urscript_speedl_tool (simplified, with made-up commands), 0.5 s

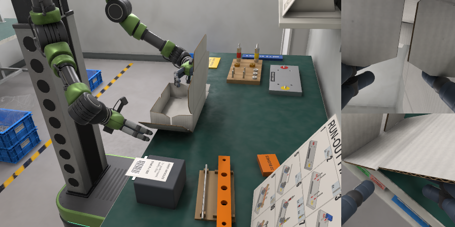R -133 581 857, 79 60 11, 38 -34 -86, 55, tips 0 -36 145, 12 35 147, -12 35 146. L 33 537 1147, -18 16 -97, 98 8 -16, 55, tips 0 37 146, 12 -36 147, -12 -34 146. Base. Camera 1417, -3 51 86, 100 7 0

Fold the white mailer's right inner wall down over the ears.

right: speedl(in_tool([0.063, 0.021, 0.031, 0.16, 0.13, -0.39]), a=5)
right: rq_move(145)
right: set_thumb([0.000, 0.000, 0.000])
right: set_index([0.000, 0.000, 0.000])
right: set_middle([0.000, 0.000, 0.000])
left: speedl(in_tool([0.000, 0.000, 0.000, 0.00, 0.00, 0.00]), a=5)
left: rq_move(147)
left: set_thumb([0.000, 0.000, 0.000])
left: set_index([0.000, 0.000, 0.000])
left: set_middle([0.000, 0.000, 0.000])
set_base([0.000, 0.000, 0.000])
